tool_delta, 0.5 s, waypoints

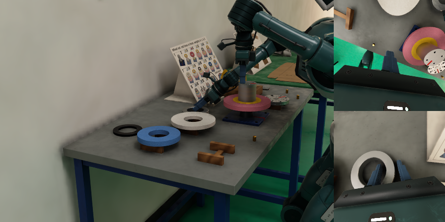R 120 602 1876, -74 66 12, 16 0 99, 41. L 279 407 1590, -1 100 0, 28 0 96, 0. Base. Camera 620, -1 31 95, 100 3 0

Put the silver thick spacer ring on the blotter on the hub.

R536476478502476498500 L592493548499500486500 B500500500
